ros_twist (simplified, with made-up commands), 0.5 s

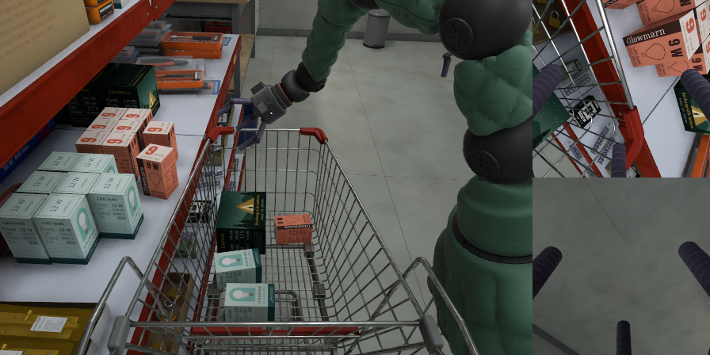R 493 55 1091, 0 0 -100, 0 100 0, 102. L 398 643 960, -15 80 -58, -10 58 81, 102. Camera -471 515 1474, 80 3 -60, 6 -100 2

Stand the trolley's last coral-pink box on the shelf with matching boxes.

right_twist: {linear: {x: 0.000, y: 0.000, z: 0.000}, angular: {x: 0.00, y: 0.00, z: 0.00}}
right_gripper: {position: 0.102}
left_twist: {linear: {x: 0.015, y: -0.168, z: -0.191}, angular: {x: -0.82, y: -0.24, z: 0.43}}
left_gripper: {position: 0.102}
